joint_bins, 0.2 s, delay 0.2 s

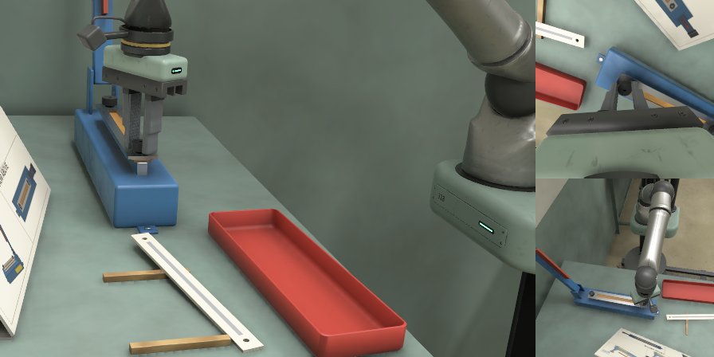R joints -21 49 -26 62 20 73 143, 690 86 104, 0 0 -100, 55 -84 0, 24. Torso joints 445. Camera 916 1164 422, -34 -89 -31, -94 33 9

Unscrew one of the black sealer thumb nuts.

137 126 145 128 115 126 50 2 128
